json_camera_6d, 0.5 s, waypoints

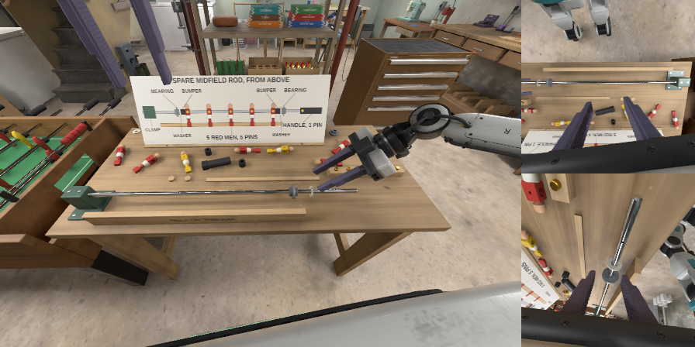R 174 15 508, -67 47 57, 5 80 -60, 50. L -189 -155 276, 0 66 75, -99 12 -10, 60. Base. Head -9 49. Camera 1344, 0 -66 -75
{"right": {"position": [0.174, 0.015, 0.508], "rotation": [0.741, 0.369, 0.561, 0.052, 0.801, -0.596], "gripper": 0.050}, "left": {"position": [-0.189, -0.155, 0.276], "rotation": [0.159, 0.742, -0.651, -0.987, 0.120, -0.105], "gripper": 0.060}, "base": [0.000, 0.000, 0.000], "head": [-0.159, 0.850]}

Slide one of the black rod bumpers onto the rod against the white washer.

{"right": {"position": [0.090, -0.031, 0.541], "rotation": [0.822, -0.242, 0.515, 0.378, 0.909, -0.176], "gripper": 0.046}, "left": {"position": [-0.189, -0.155, 0.276], "rotation": [0.160, 0.742, -0.651, -0.987, 0.121, -0.105], "gripper": 0.060}, "base": [0.000, 0.000, 0.000], "head": [-0.159, 0.850]}
